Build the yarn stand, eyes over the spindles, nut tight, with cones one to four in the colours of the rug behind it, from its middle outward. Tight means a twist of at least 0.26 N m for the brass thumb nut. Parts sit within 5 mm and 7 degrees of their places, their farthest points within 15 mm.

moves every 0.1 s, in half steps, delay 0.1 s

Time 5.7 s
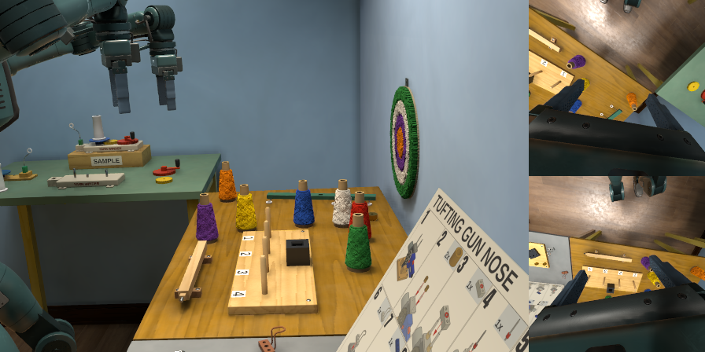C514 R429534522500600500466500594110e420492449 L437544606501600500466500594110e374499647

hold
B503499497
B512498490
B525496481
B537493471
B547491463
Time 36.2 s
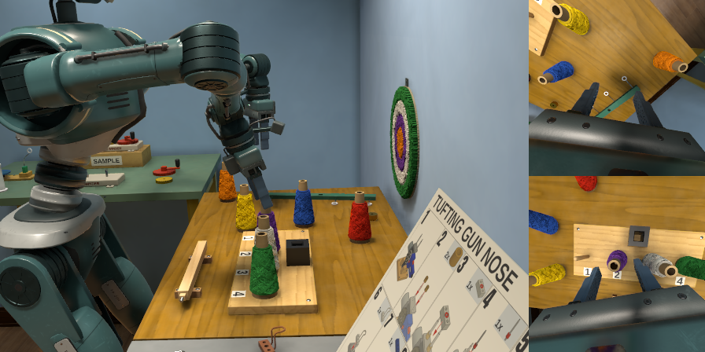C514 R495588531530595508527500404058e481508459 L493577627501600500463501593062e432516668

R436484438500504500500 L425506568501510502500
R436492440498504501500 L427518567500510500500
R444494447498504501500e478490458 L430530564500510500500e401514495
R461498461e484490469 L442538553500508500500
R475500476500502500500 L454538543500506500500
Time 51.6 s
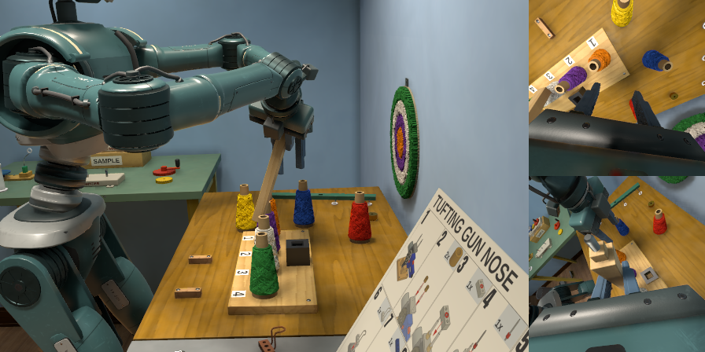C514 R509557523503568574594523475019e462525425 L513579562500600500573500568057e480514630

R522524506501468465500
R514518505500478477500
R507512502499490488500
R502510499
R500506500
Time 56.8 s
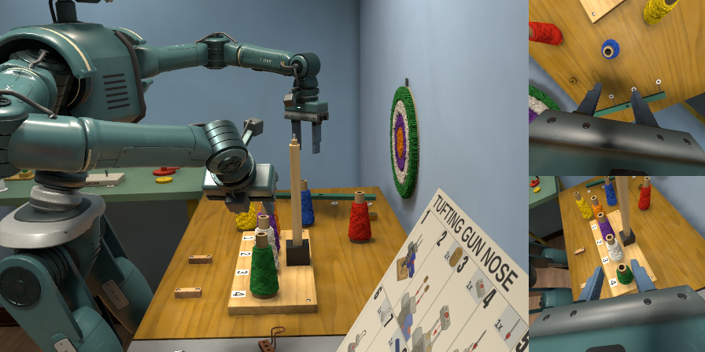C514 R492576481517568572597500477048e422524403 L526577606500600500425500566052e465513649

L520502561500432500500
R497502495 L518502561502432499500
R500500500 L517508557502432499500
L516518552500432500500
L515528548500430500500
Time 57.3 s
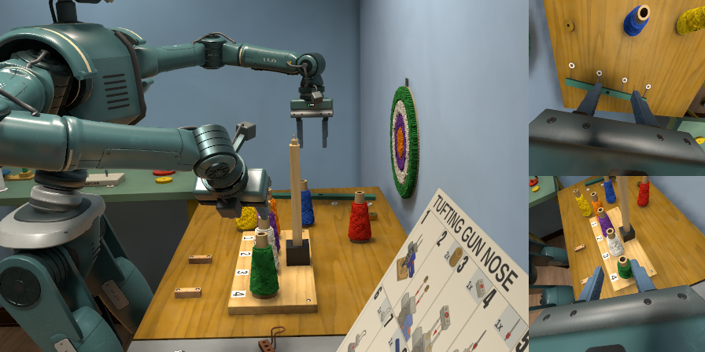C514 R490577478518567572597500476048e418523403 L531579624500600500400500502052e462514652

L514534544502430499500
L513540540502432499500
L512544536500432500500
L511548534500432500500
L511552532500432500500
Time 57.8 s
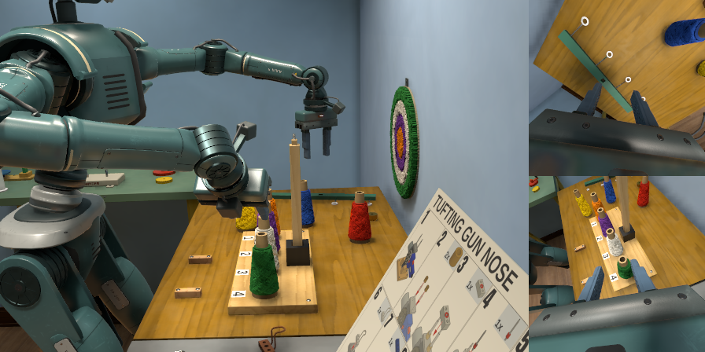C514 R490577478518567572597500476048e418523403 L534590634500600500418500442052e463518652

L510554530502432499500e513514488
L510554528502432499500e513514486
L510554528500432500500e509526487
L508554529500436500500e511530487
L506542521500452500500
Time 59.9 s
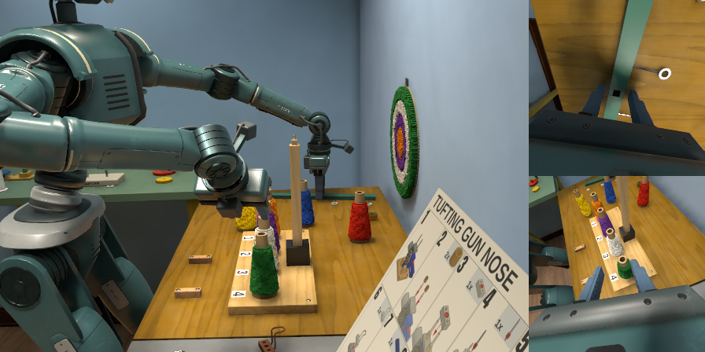C514 R490577479518567572597500476048e418523403 L536621645500600501479500402042e469534643

L499498498500500500460
L500498500500500500460
L500500500500500500461
hold
hold
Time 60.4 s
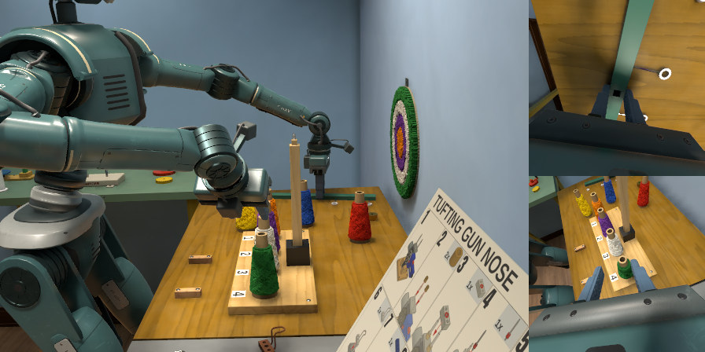C514 R490577478518567572597500476048e418523403 L536621645500600501479501402025e469533643

hold
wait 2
L498488494498504501500
L496472486498506501500
L494446477500512500500
L489426468500518500500
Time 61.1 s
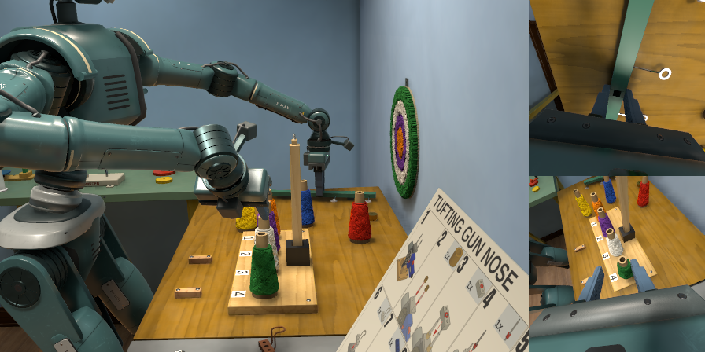C514 R490577479518567572597500476048e418523403 L536615642500600500474500404025e467530646

L487410460500522500500
L486404456500524500500
L488402456500524500500
L488402456498524501500e491454513
L488402454499524502500
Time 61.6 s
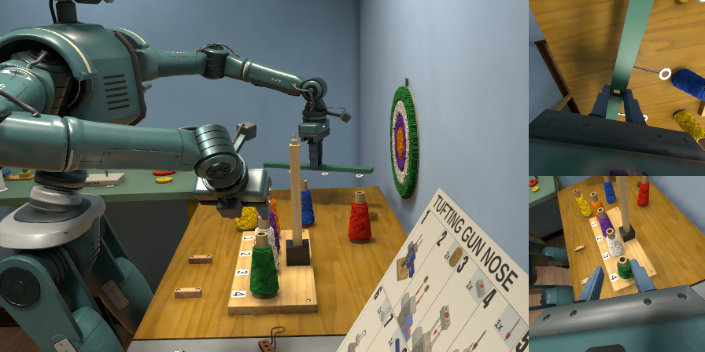C514 R490577479518567572597500476048e418523403 L533593632501600500456501410025e463520652

L486402454501524502500
L486402454500524500500
L488402456500524500500
L488402456500526500500
L488404454501526502500
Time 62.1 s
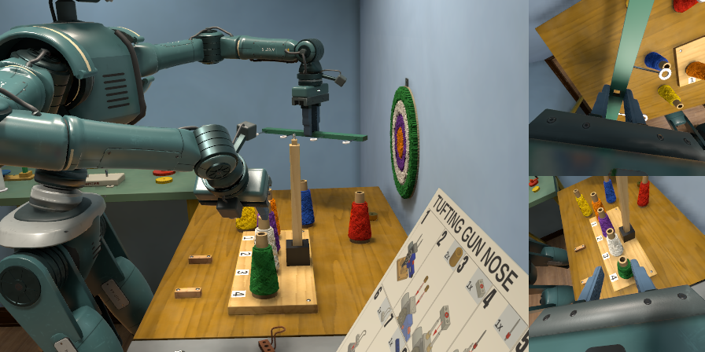C514 R490577479518567572597500476048e418522403 L529564619500600500435501424025e461508652

L486406448500524500500
L484412440498526501500e511460480
L479426429500528500500
L476442419501528502500
L475464407501526502500
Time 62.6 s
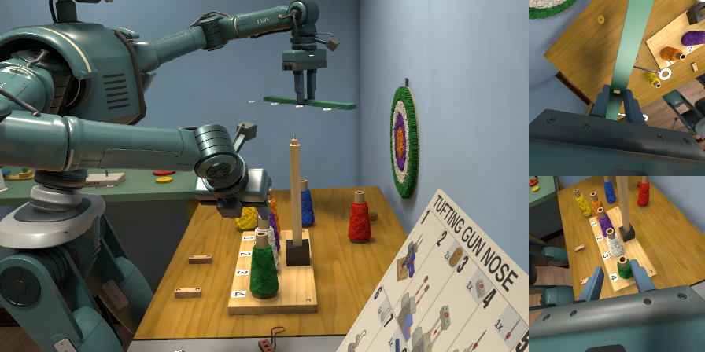C514 R490577479518567572597500476048e418523403 L524543601500600500418500442025e465499647

L473484400500524500500
L470496396500524500500
L470500396498524501500e531486454
L470502396498526501500e532484448
L473502398500524500500
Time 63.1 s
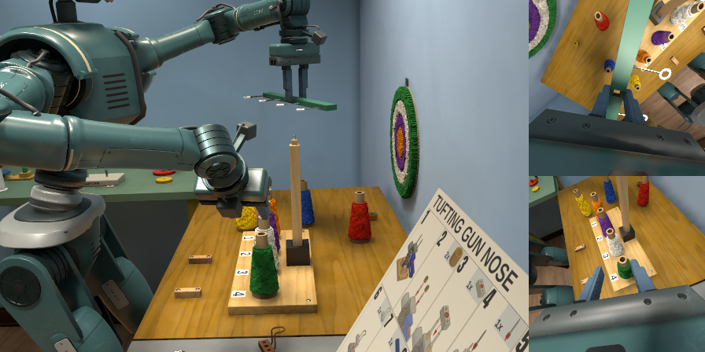C514 R490577478518567572597500476048e418523403 L517541574500600501407500462025e473495635

L472500396500524500500
L470500396498524501500
L471502398498524501500
L473502398500524500500
L472504394500524500500
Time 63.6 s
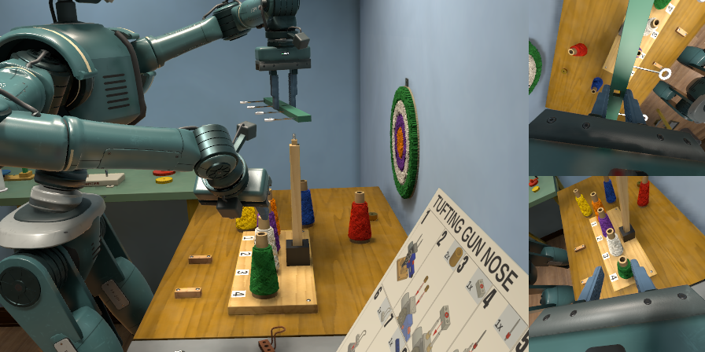C514 R490577479518567572597500476048e418523403 L509541546500600501401500484025e482493616

L473506398498524501500
L473506408498522501500e512494422
L476506419499518498500
L485506444499512498500
L492508469500508500500
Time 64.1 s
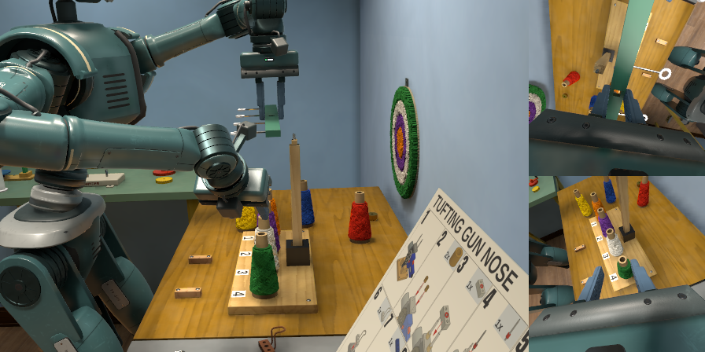C514 R490577478518567572597500476048e418522403 L502543523500600501400500502025e485492597

L497508488
L499508498
L500506500
hold
hold
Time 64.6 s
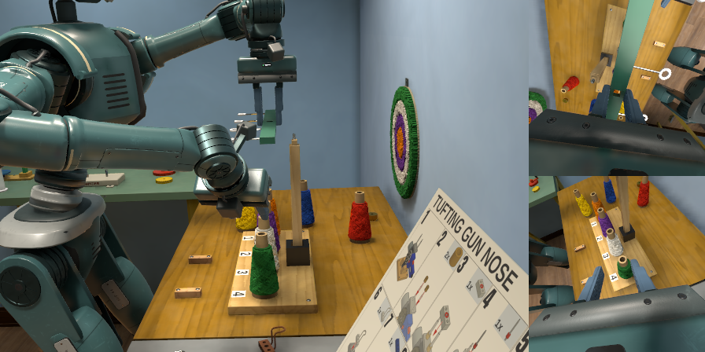C514 R490577479518567572597500476048e418523403 L502545522500600501400500503025e485493595

L500500500
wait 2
L515500500492500494500
L529498501484500488500
L541496499478500481500
L545496498475500478500
L537500498478500481500
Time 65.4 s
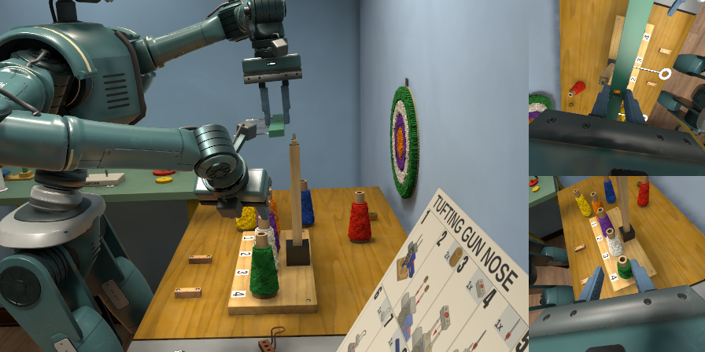C514 R490577479518567572597500476048e418522403 L509544522510599489401511503025e485494602

L525506500486500487500
L512512499
L504516499
L498516501
L497514503
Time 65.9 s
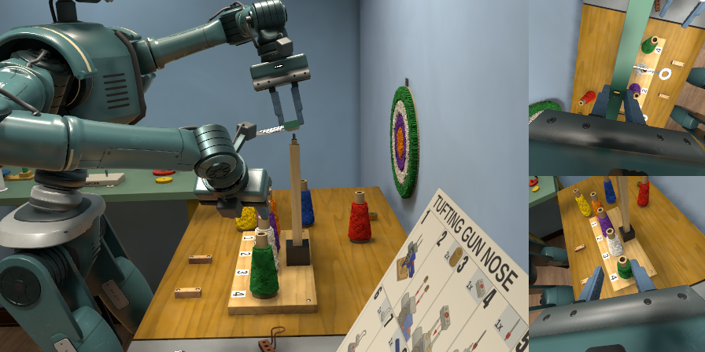C514 R490577478518567572597500476048e418522403 L513547521518596481402519502025e485497606

L499512502
L499512502
L498508501503500505500
L500506500511500510500
L501504498519500516500
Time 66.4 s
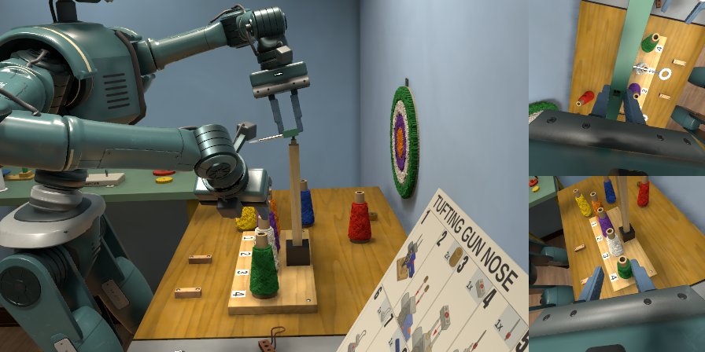C514 R490577479518567572597500476048e418522403 L513550522516597482401516502025e486498604

L501504498522500521500
L501502498520500520500
L502504499516500514500
L504508499510500508500
L505510497
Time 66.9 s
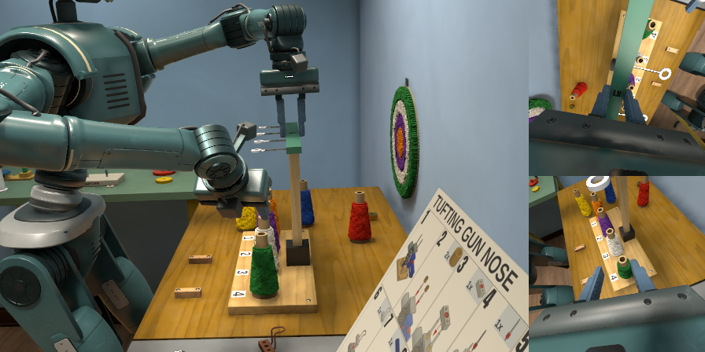C514 R490577478518567572597500476048e418522403 L513551521501600498400501503025e487498594

hold
L502508499
hold
hold
L500502500497500497500
L500498500495500495500
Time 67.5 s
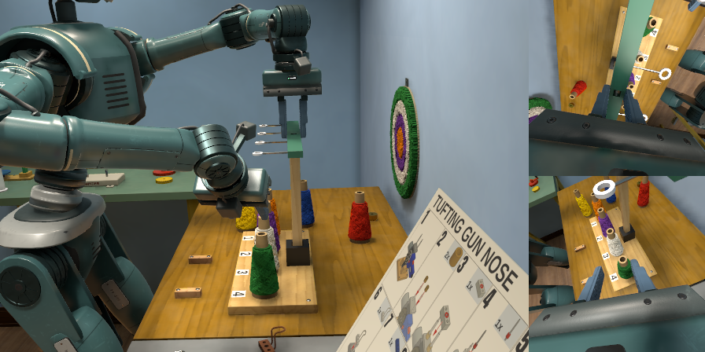C514 R490577478518567572597500476048e418523403 L514551521501600500400501504025e487498592

L501496502486500487500
L501494504478500481500
L500492506476500480500
L497494505478500481500
L497500503486502487500
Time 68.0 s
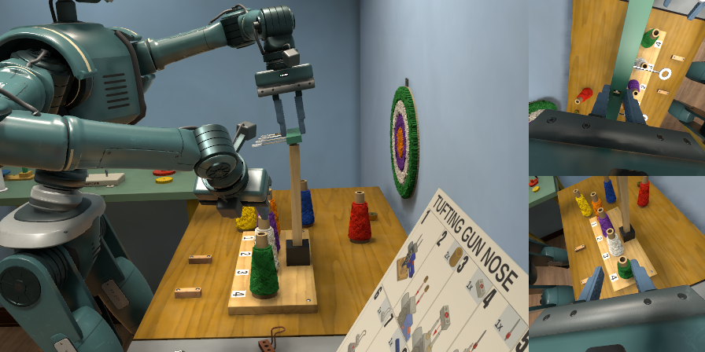C514 R490577479518567572597500476048e418523403 L514550522514598485401515502025e486498602

L497506503
L499510502
L498510501
L500508500508500506500
L500506500514500513500
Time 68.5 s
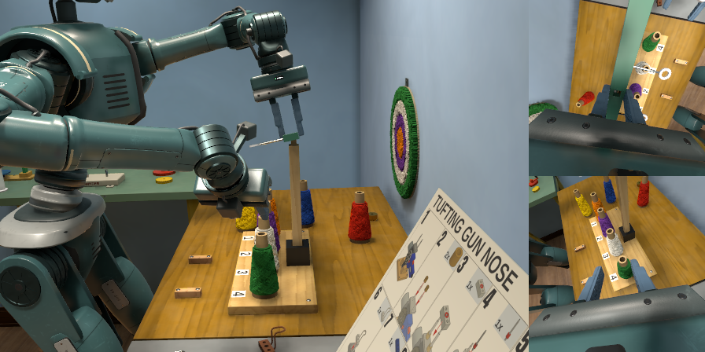C514 R490577479518567572597500476048e418522403 L513552522517597482402517503025e486499605

L502504499520500520500
L502504499522500521500
L501504498519500518500
L501504498513498511500
L501506498507498504500
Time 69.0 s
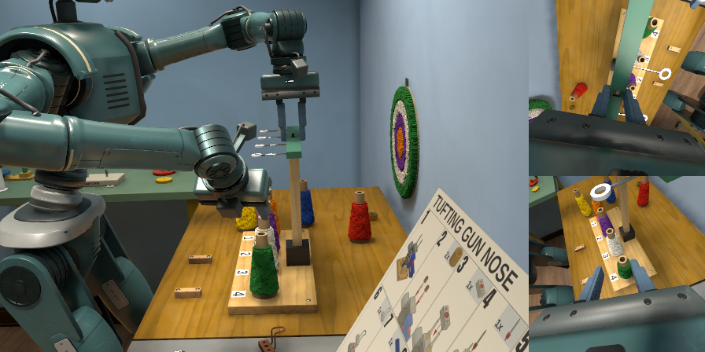C514 R490577478518567572597500476048e418522403 L513553522501600499400501504025e487499594

L503510497
L501508498500500500500
hold
hold
L502506499500500500521
hold
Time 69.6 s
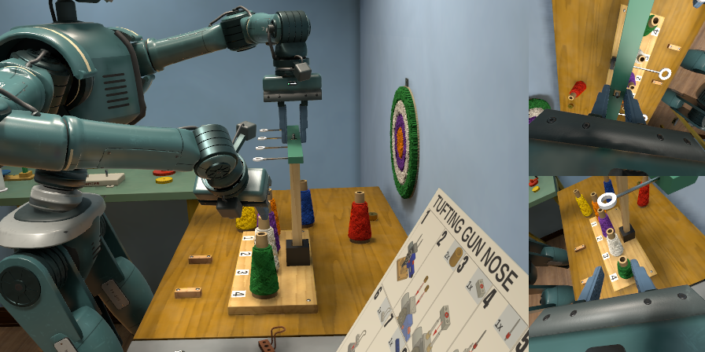C514 R490577479518567572597500476048e418522403 L514554522500600500400500503025e487499592

hold
L500500500
hold
hold
L500496500
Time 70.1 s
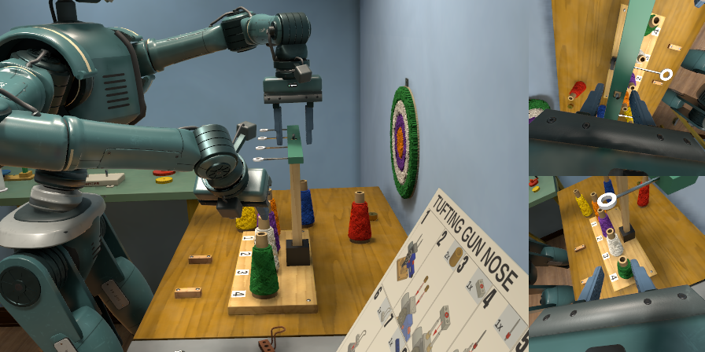C514 R490577479518567572597500476048e418523403 L514555522500600500400500503046e487500592

L500486500
L501472502500498500506
L510454514500492500500
L525446533499482498500
L545460558501468496500
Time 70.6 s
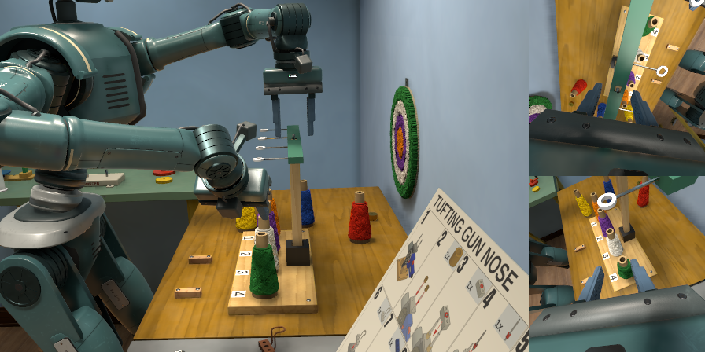C514 R490577478518567572597500476048e418522403 L515549523500600500400500501052e487497593

L558482580502456493500
L565492590502452493500e493488550
L565496590502450493500
L565498588502450493500
L565500590502452491500
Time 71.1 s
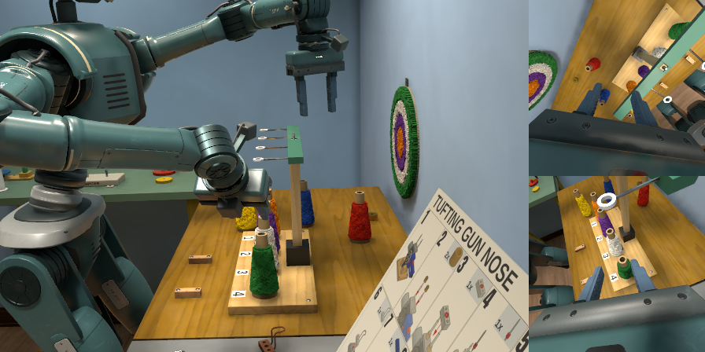C514 R490577479518567572597500476048e418523403 L529543543505600502407506464052e485493604

L565500590500454492500
L565502588500452492500
L565506590499450490500
L564512586499450490500
L558538578497446488500
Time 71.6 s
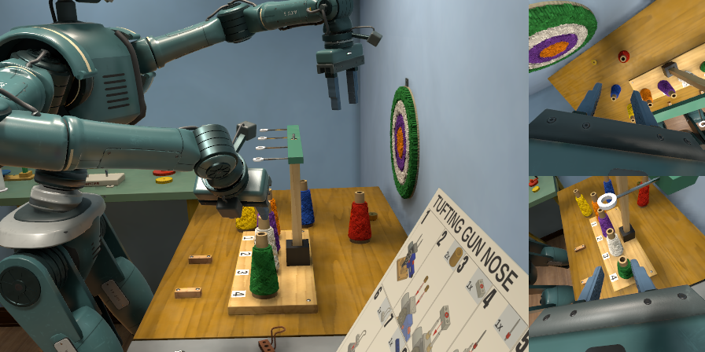C514 R490577478518567572597500476048e418523403 L548544569512599506436512424052e483496613

L548566562494444487500
L535588547494446487500
L528600534494448487500
L522604527493450488500
L519604524493452488500
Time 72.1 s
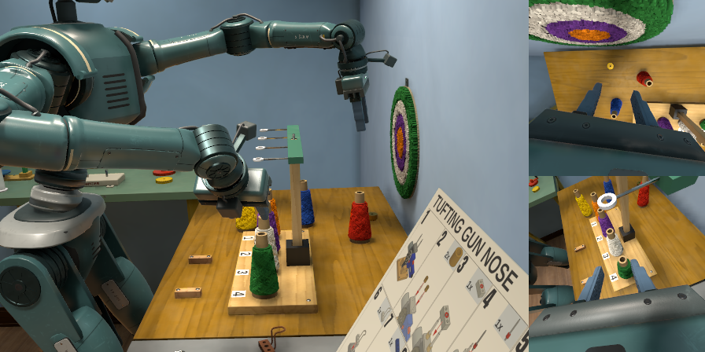C514 R490577478518567572597500476048e418523403 L559564583519598509482512402052e484507618

L516604523495452489500
L516606523495450489500
L518606522493452488500
L518604522493454488500
L516594523495456489500
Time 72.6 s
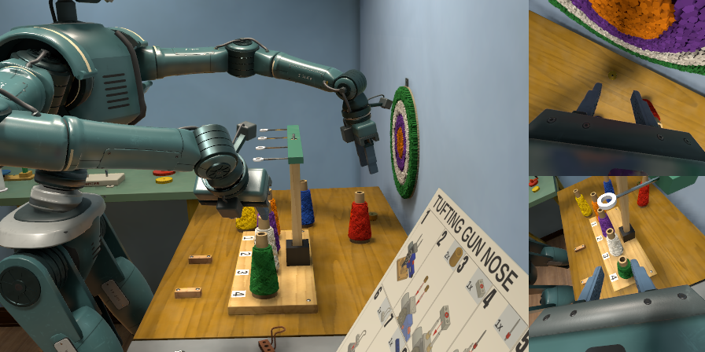C514 R490577478518567572597500476048e418523403 L563589589524596512523506403052e485518616

L513580519495464491500
L509556512496476493500
L506532507499488496500
L502514501499496498500
L500510500
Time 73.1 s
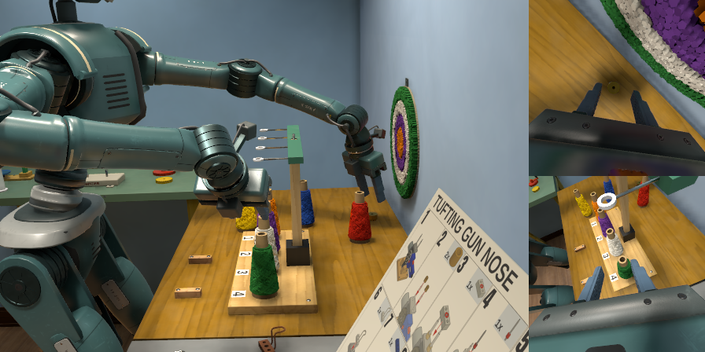C514 R490577479518567572597500476048e418523403 L566608593527595515549500413052e486529611

L500506500
L500504500
hold
hold
hold
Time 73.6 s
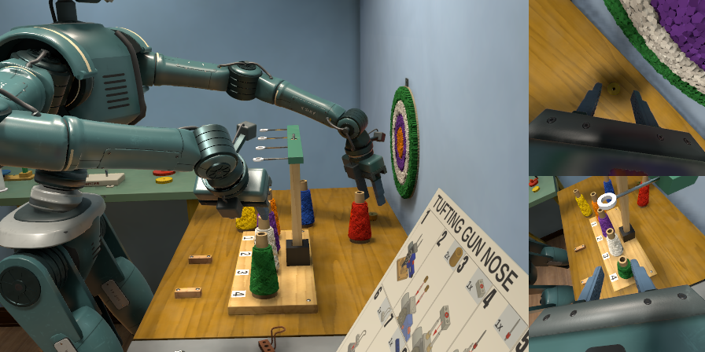C514 R490577478518567572597500476048e418523403 L566609593527595515549500413052e486531610

L495492495
L488486493e502480514
L478486489500502500500e498472523
L472492489
L479502491
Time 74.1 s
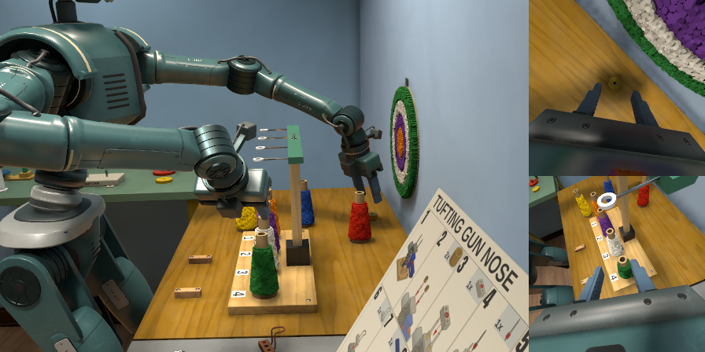C514 R490577478518567572597500476048e418523403 L563607591527595515548500412052e486527613

L491510496
L498514499
L499510498
L500506500500502500500
hold
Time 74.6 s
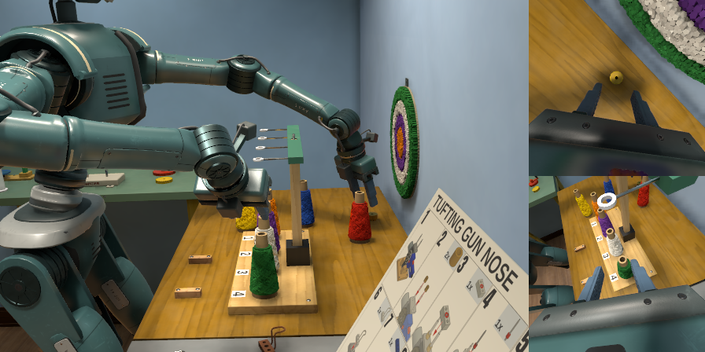C514 R490577479518567572597500476048e418523403 L561609590527595515548500412052e485527615

L500502500
hold
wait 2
L505492503500516500500
L512482505500534500500
L518478514500552500500
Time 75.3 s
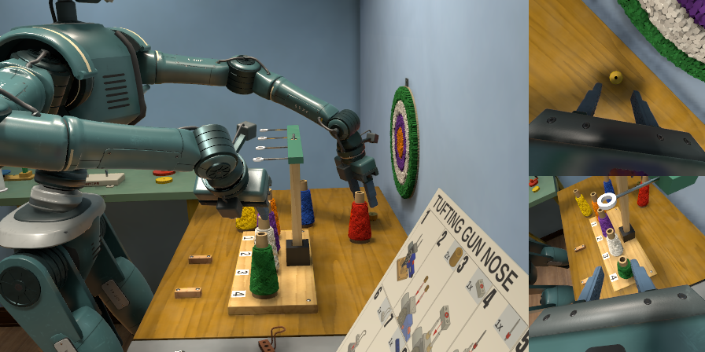C514 R490577478518567572597500476048e418523403 L561609590528595513544500410052e485527616

L521484517498560501500
L518500512500550500500
L510514506500534500500
L504516499500518500500
L502510501
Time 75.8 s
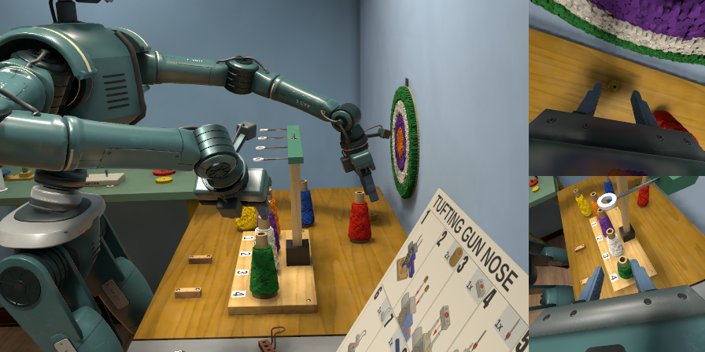C514 R490577478518567572597500476048e418523403 L566608593530595500500500400052e483529619

L500506500
L500504500
hold
L500502500
hold
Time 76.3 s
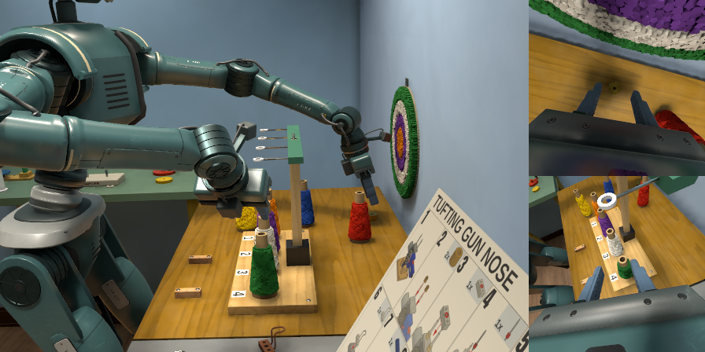C514 R490577478518567572597500476048e418523403 L566609593530595500499500400052e483529619

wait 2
L500510500500500500490
L501522502
L499536502
L499542502
L500538500
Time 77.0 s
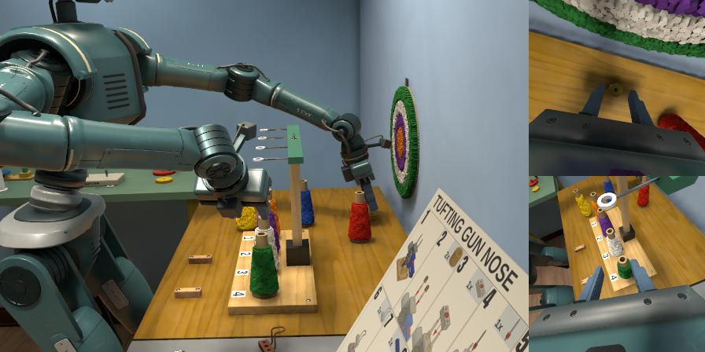C514 R490577479518567572597500476048e418523403 L566616594530595500499500400042e483534617

L502528499
L502514499
hold
L500500500
L500500500499500498480
hold
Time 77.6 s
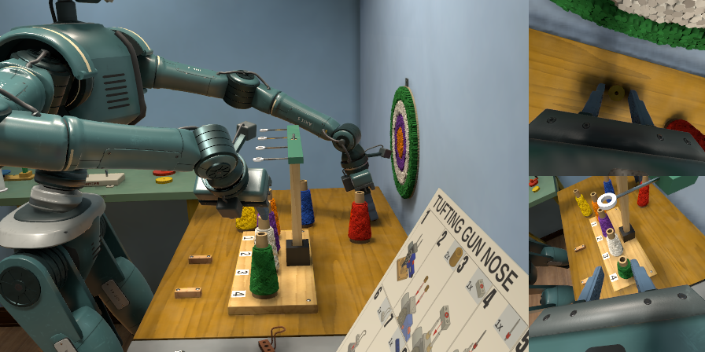C514 R490577478518567572597500476048e418523403 L566620593530595500499500400042e483536615

L501500502500500500500
hold
L499500498500500500495
hold
hold
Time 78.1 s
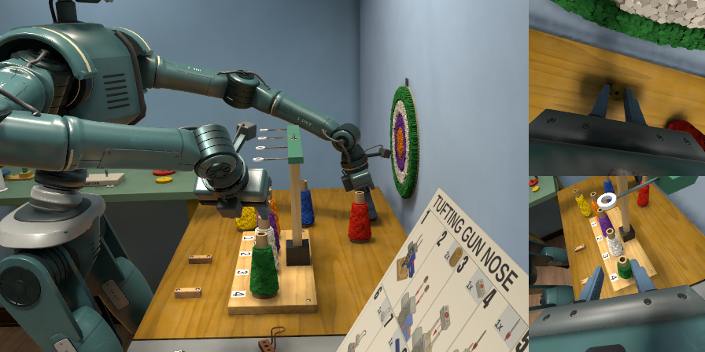C514 R490577478518567572597500476048e418523403 L566620593531595500499500400025e483536615

hold
L496488493500498500500
L490472484501496502500
L482448472501492502500
L475430461500486500500
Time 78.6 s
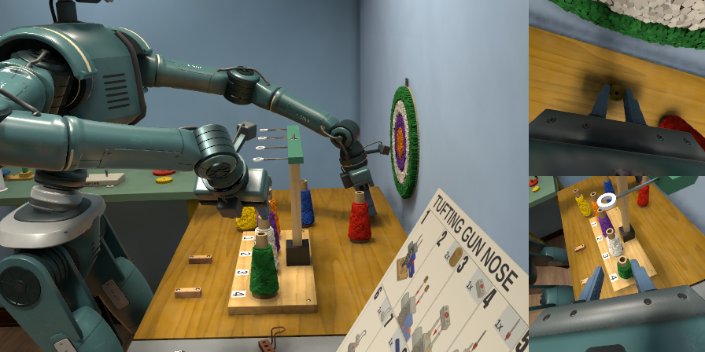C514 R490577479518567572597500476048e418523403 L564614590530595501503500400025e484532617

L471416452500484500500
L468412449501484502500
L469408446501484502500
L469408446501484502500
L469408444501484502500e503440487
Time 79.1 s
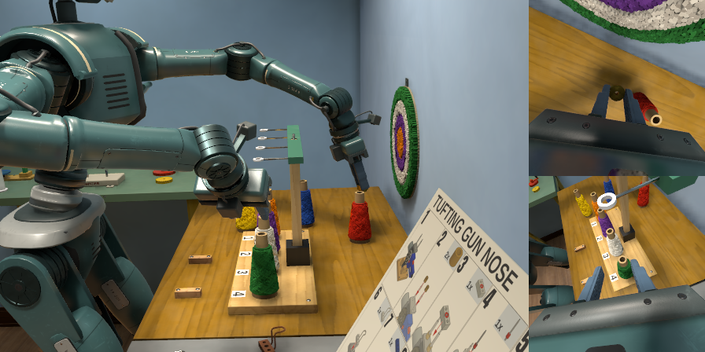C514 R490577478518567572597500476048e418523403 L556590577530595506517500402025e484516620

L469408444501482502500
L469410446501482502500
L469410446498484501500
L469410446500484500500
L469408446501484502500
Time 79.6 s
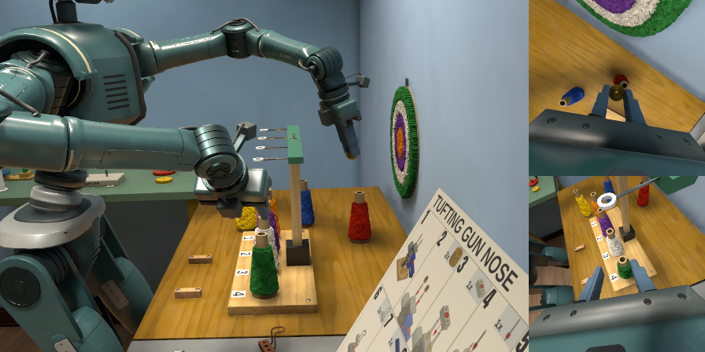C514 R490577479518567572597500476048e418523403 L547566562529595510533500405025e485502615

L471410446501484502500
L471410444500484500500
L466414441500482500500
L462422436500482500500
L457448425500482500500
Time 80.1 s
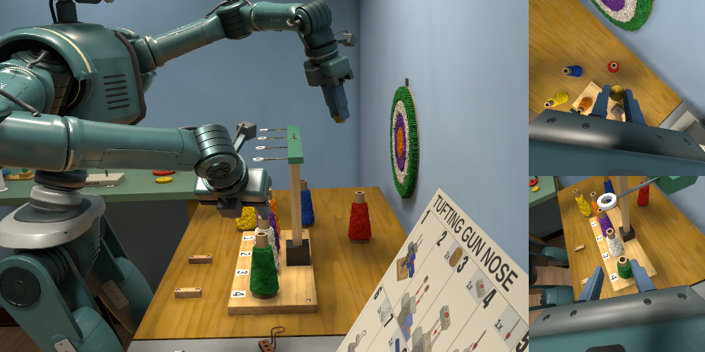C514 R490577479518567572597500476048e418523403 L539545548526596513546500411025e484492606

L452474413502482499500
L448494406502484499500
L448502404500484500500
L450508412499484498500
L457510425499486498500e487496429
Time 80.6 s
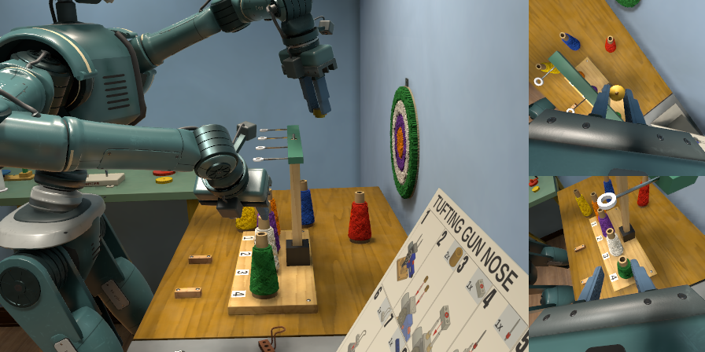C514 R490577478518567572597500476048e418523403 L525541522524595518560500420025e482488582

L469510446500492500500e489498449
L484508469500496500500
L493510488
L499510498
L500508500
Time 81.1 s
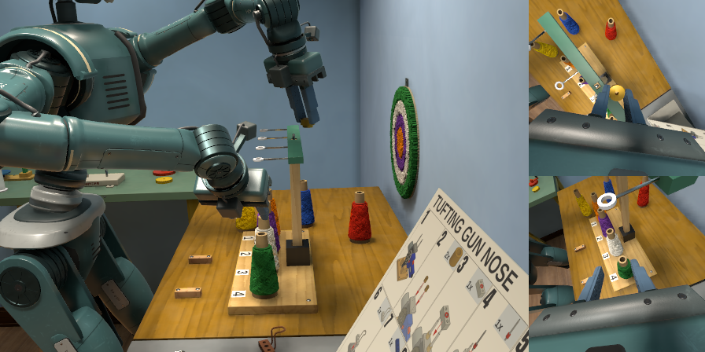C514 R490577479518567572597500476048e418523403 L520543514524595519564500423025e481488574

hold
hold
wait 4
L494502508
L486504518
L479506528
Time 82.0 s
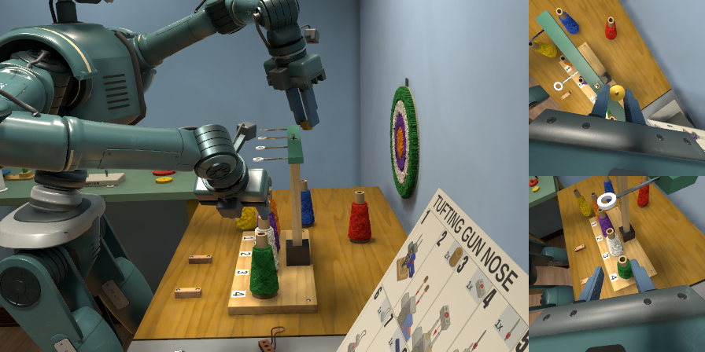C514 R490577478518567572597500476048e418523403 L519544515524595519564500423025e481488577

L475508531
L477506529
L483506521
L490506511
L496508501
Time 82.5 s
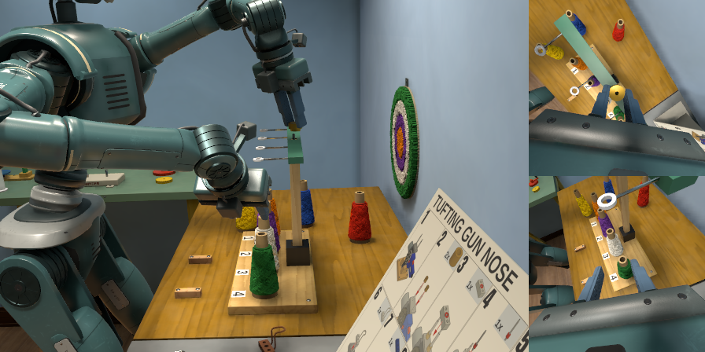C514 R490577479518567572597500476048e418523403 L514546522524595519564500423025e482486585

L499510498
L499510498
L499510498
L499514498
L499518498
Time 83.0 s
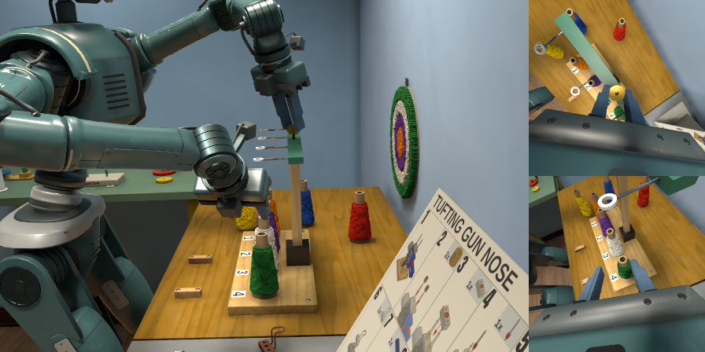C514 R490576479518567572597500476048e418523403 L514547522524595519564499423025e482487584

L500524500
hold
hold
hold
L501510502
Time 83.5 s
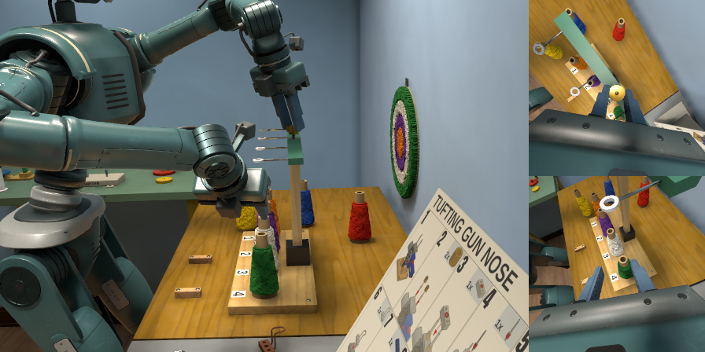C514 R490576479518567572597500476048e418523403 L514547522525595519564499423025e482487584

L500498500
L500492500
L499490498
hold
L499500496
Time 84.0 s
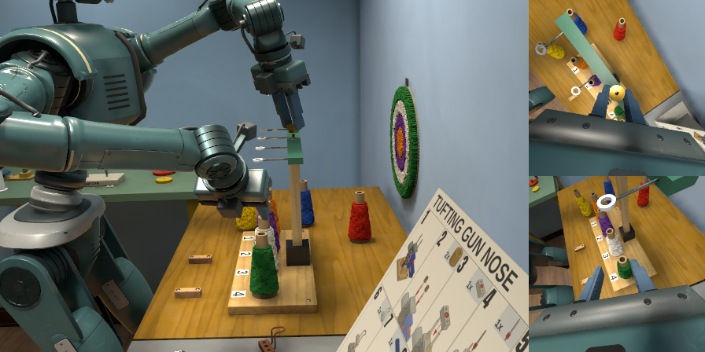C514 R490577479518567572597500476048e418523403 L514546522524595519564500423025e482487584

L499506498
L499508498
L500510500
L500510500
L500510500
